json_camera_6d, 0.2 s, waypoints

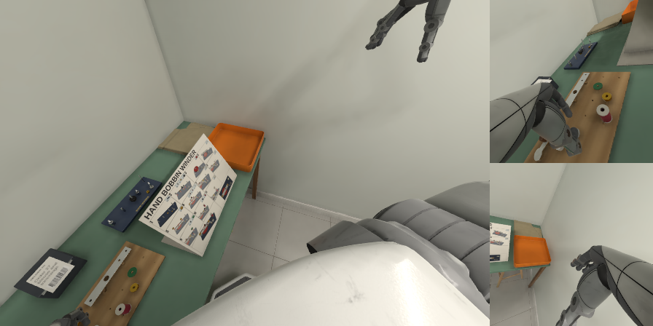R 373 -283 405, 0 66 75, -45 -67 59, 104, tips 9 -10 133, 25 112 135, 7 113 135, -11 113 131. L -444 475 463, 7 61 79, 58 61 -53, 12, tips 16 -30 121, 18 -69 121, 6 -47 79, -11 -44 70. Base. Camera 736, 0 -66 -75
{"right": {"position": [0.373, -0.283, 0.405], "rotation": [-0.895, 0.335, -0.293, -0.446, -0.675, 0.589], "gripper": 0.104, "thumb": [0.009, -0.010, 0.133], "index": [0.025, 0.112, 0.135], "middle": [0.007, 0.113, 0.135], "ring": [-0.011, 0.113, 0.131]}, "left": {"position": [-0.444, 0.475, 0.463], "rotation": [0.809, -0.498, 0.313, 0.583, 0.615, -0.531], "gripper": 0.012, "thumb": [0.016, -0.030, 0.121], "index": [0.018, -0.069, 0.121], "middle": [0.006, -0.047, 0.079], "ring": [-0.011, -0.044, 0.070]}, "base": [0.000, 0.000, 0.000]}

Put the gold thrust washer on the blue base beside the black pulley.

{"right": {"position": [0.373, -0.282, 0.405], "rotation": [-0.895, 0.335, -0.293, -0.446, -0.674, 0.589], "gripper": 0.104, "thumb": [0.009, -0.010, 0.133], "index": [0.025, 0.112, 0.135], "middle": [0.007, 0.113, 0.135], "ring": [-0.011, 0.113, 0.131]}, "left": {"position": [-0.434, 0.517, 0.441], "rotation": [0.806, -0.505, 0.310, 0.587, 0.609, -0.533], "gripper": 0.019, "thumb": [0.015, -0.026, 0.122], "index": [0.017, -0.076, 0.123], "middle": [0.007, -0.047, 0.080], "ring": [-0.010, -0.043, 0.071]}, "base": [0.000, 0.000, 0.001]}
